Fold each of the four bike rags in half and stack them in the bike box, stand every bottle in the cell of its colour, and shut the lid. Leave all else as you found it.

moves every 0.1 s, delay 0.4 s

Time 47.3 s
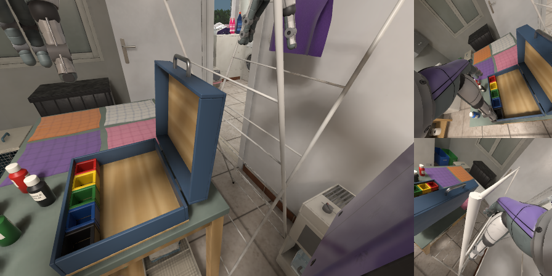C534 R531506358500600500434500575096t515488623i521606624m504606625r487607622e595503305 L454508310500600500566500425096t515512623i521394624m504394625r487393622e424486238 E459534

hold
E510502
E535505
E568510
E599515
E617518
E616518
E598515
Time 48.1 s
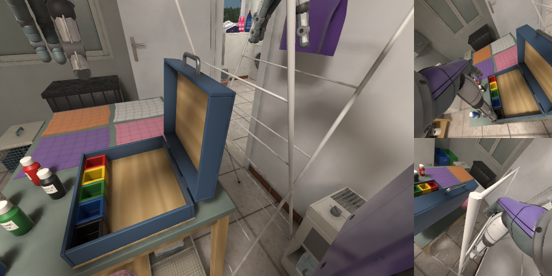C535 R541506355500600500440500580096t515488623i521606624m504606625r487607622e600503298 L460508314500600500560500420096t515512623i521394624m504394625r487393622e425486243 E463534

E565510
hold
hold
hold
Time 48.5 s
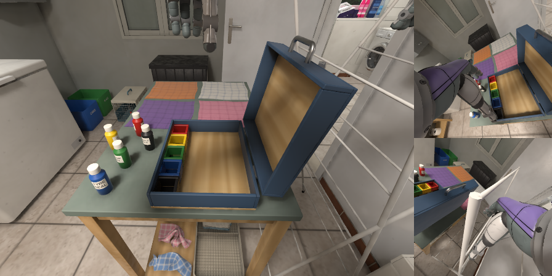C539 R593504323500600500484500599096t515488623i521606624m504606625r487607622e620502245 L503506323500600500517500401096t515512623i521394624m504394625r487393622e439484277 E490538

hold
hold
hold
hold
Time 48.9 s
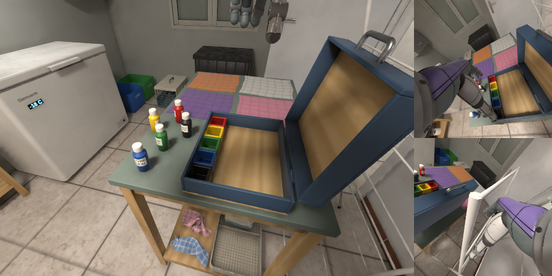C540 R608504307500600500500500600096t515488623i521606624m504606625r487607622e621501226 L518506322500600500500500400096t515512623i521394624m504394625r487393622e448484287 E500540

E488493
E462478
E427458
E395439
E373426
E365421
E371424
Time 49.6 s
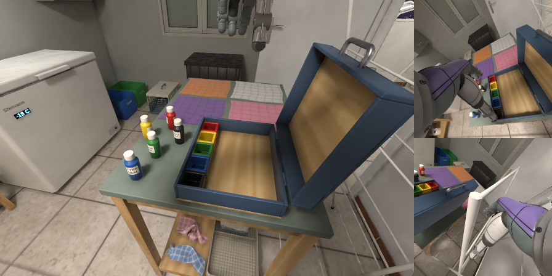C537 R601505315500600500492500600096t515488623i521606624m504606625r487607622e621502235 L511507322500600500508500400096t515512623i521394624m504394625r487393622e443485282 E495537

E391436
E423455
hold
hold
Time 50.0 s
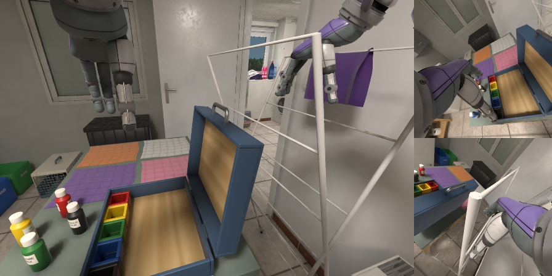C520 R544511352500600500442500582096t515488623i521606624m504606625r487607622e602509294 L462514313500600500558500418096t515512623i521394624m504394625r487393622e425491243 E464519

hold
hold
hold
hold
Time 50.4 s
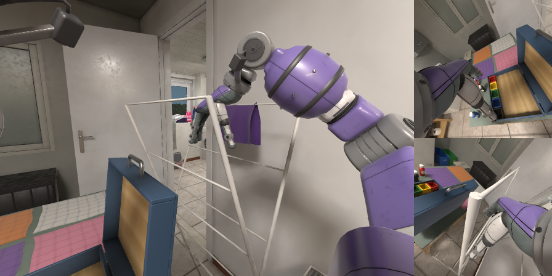C509 R501516359500600500419500559096t515488623i521606624m504606625r487607622e575513322 L437518296500600500581500441096t515512623i521394624m504394625r487393622e424496218 E446508

hold
E504501
E519506
E543515
E572525
E601534
E626542
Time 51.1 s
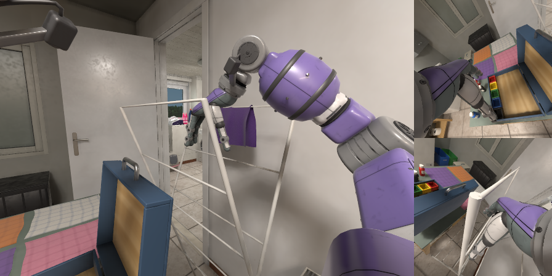C508 R500516359500600500419500558096t515488623i521606624m504606625r487607622e574513323 L436518295500600500581500442096t515512623i521394624m504394625r487393622e424496217 E445508

E646549
E660554
E669557
E671557
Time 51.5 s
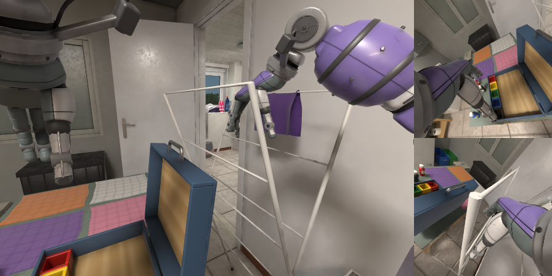C513 R534514355500600500436500577096t515488623i521606624m504606625r487607622e596511301 L456516309500600500564500423096t515512623i521394624m504394625r487393622e424494237 E460513

E665556
E654552
E638546
E614538
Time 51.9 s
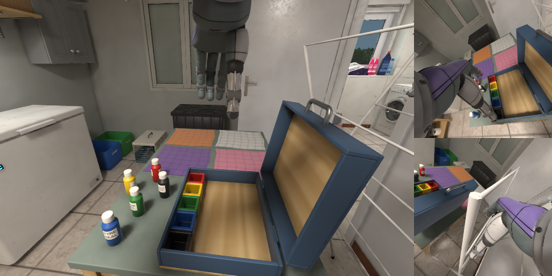C526 R605509308500600500497500600096t515488623i521606624m504606625r487607622e621506227 L515511320500600500504500400096t515512623i521394624m504394625r487393622e446489283 E498526

E587529
E555518
hold
hold
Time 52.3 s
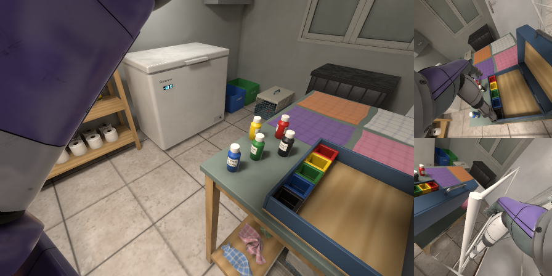C539 R632504227500600500560500580096t515488623i521606624m504606625r487607622e594501153 L569506292500600500440500420096t515512623i521394624m504394625r487393622e492484307 E537539

hold
hold
hold
hold
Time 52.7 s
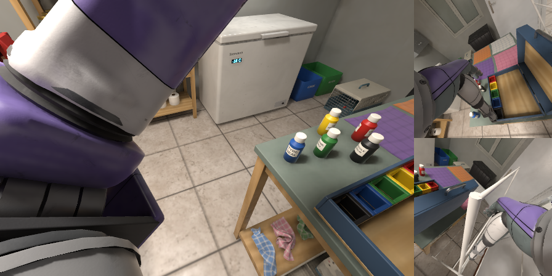C545 R625502188500600500581500558096t515488623i521606624m504606625r487607622e566499130 L585504270500600500419500442096t515512623i521394624m504394625r487393622e515482307 E554545

R499500499 L499500501
R493499495 L496500504
R485498489 L492501508
R477497483 L487501512
R470497478 L484502515
R466496475 L482502518
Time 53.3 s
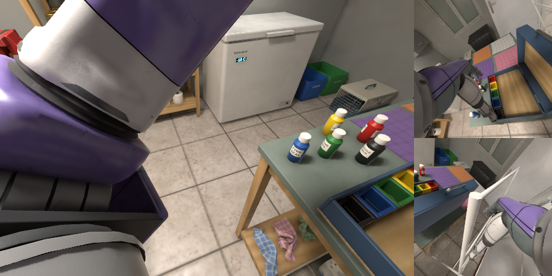C545 R624502187500600500582500557096t515488623i521606624m504606625r487607622e565500129 L585504269500600500418500443096t515512623i521394624m504394625r487393622e516482307 E555545

R465496475 L481502519
R469496481 L482501517
R473497489e496506496 L485501514
R474497495e487496492 L486501514
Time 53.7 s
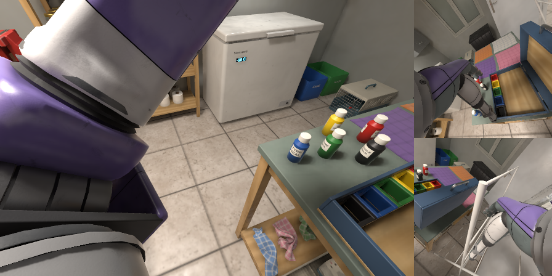C545 R615501180501600501582499557096t515488623i521606624m504606625r487607622e565508126 L580505274500600500418500443096t515512623i521394624m504394625r487393622e512483312 E555545

R472496506e479488489 L484502516
R468495517e473480489 L480502519
R467495527e465471490 L479502520e478505516
R469495533e463465493 L479502520e477504515
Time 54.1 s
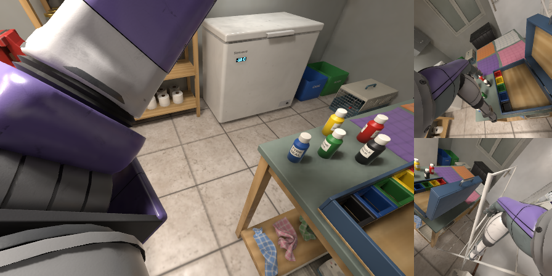C545 R601500172501600501582499557096t515488623i521606624m504606625r487607622e565515124 L573505281500600500418500443096t515512623i521394624m504394625r487393622e506485320 E555545

R475497536e473466501 L480502520
R481498541 L480502520
R488498545 L480502520
R493499545e496466518 L480502520
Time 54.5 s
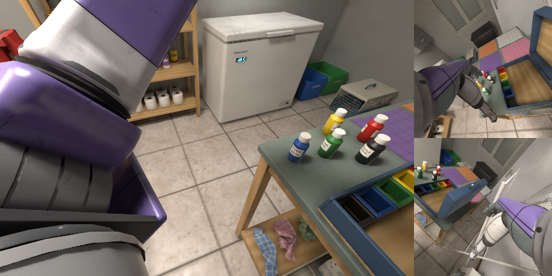C545 R588498178500600500582500557096t515488623i521606624m504606625r487607622e553507119 L565506288500600500418500443096t515512623i521394624m504394625r487393622e498487326 E555545

R496499543 L481501518
R498500538 L485501515
R499500529 L489501512
R499499520 L492501508
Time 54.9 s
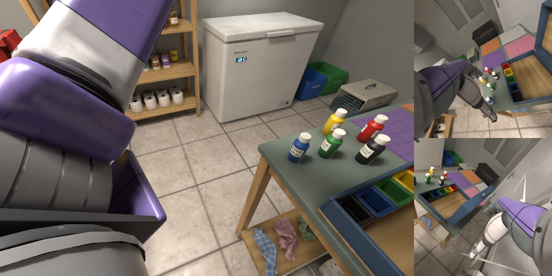C545 R580497195500600499582500557096t515488623i521606624m504606625r487607622e544492122 L556507297500600500418500443096t515512623i521394624m504394625r487393622e488491332 E555545

R500499511
L499500501
L500500500
hold
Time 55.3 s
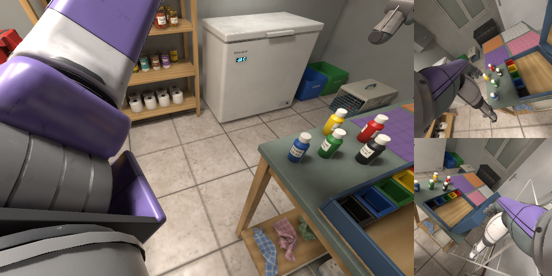C545 R578497210500600499582500557096t515488623i521606624m504606625r487607622e542479129 L549508304500600500418500443096t515512623i521394624m504394625r487393622e480494336 E555545

hold
B500501499
B500502498
B500504497
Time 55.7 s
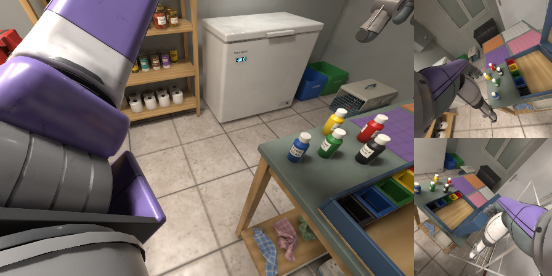C545 R578497213500600500582500557096t515488623i521606624m504606625r487607622e542477131 L548508305500600500418500443096t515512623i521394624m504394625r487393622e479495337 E555545

B500505496
B500507495
B501509493
B501510492
B501511490
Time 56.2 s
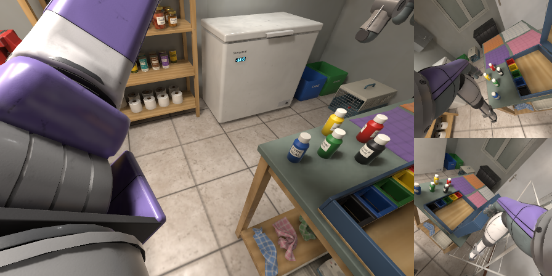C545 R578497213500600500582500557096t515488623i521606624m504606625r487607622e542477131 L548508305500600500418500443096t515512623i521394624m504394625r487393622e479495337 E555545

B500513489
B500515488
B501516488
B501518486
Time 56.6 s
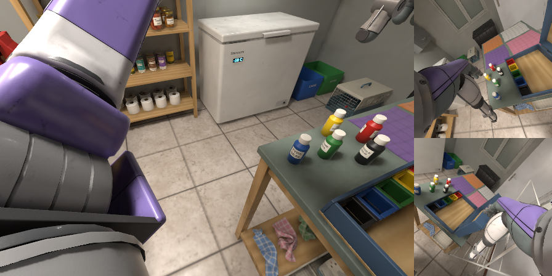C545 R578497213500600500582500557096t515488623i521606624m504606625r487607622e542478131 L548508305500600500418500443096t515512623i521394624m504394625r487393622e479495337 E555545

B501519485
B501520483
B501522482
B501524481
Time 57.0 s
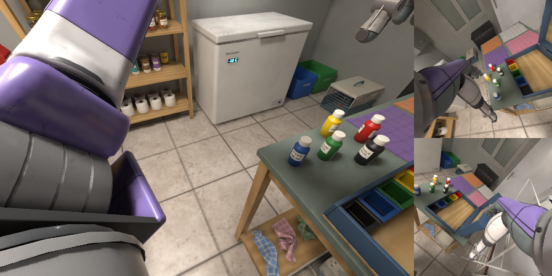C545 R578497213500600500582500557096t515488623i521606624m504606625r487607622e542478131 L548508305500600500418500443096t515512623i521394624m504394625r487393622e479495337 E555545

B501524481
B502525480
B502527478
B502528477
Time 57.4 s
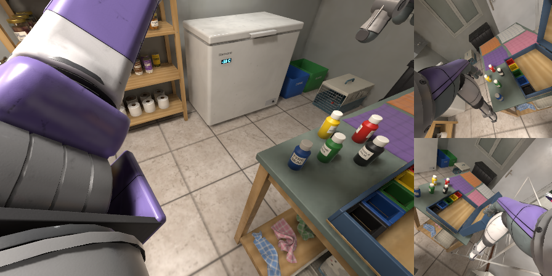C545 R578497213500600500582500557096t515488623i521606624m504606625r487607622e542478131 L548508305500600500418500443096t515512623i521394624m504394625r487393622e479495337 E555545

B502530476
B502531475
B501532475
B502532474
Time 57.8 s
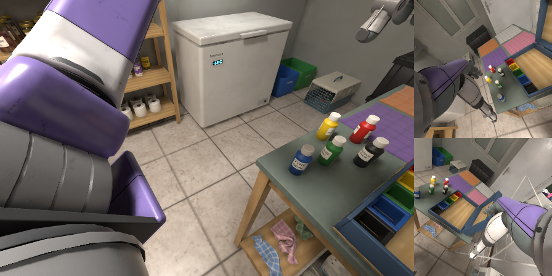C545 R578497213500600500582500557096t515488623i521606624m504606625r487607622e542478131 L548508305500600500418500443096t515512623i521394624m504394625r487393622e479495337 E555545

B502534473
B502535472
B502535472
B502535471
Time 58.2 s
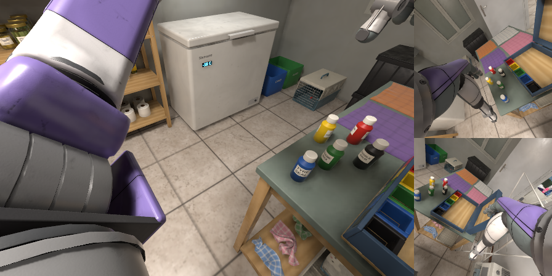C545 R578497213500600500582500557096t515488623i521606624m504606625r487607622e542478131 L548508305500600500418500443096t515512623i521394624m504394625r487393622e479495337 E555545

B503536470
B503538469
B503539469
B502539469
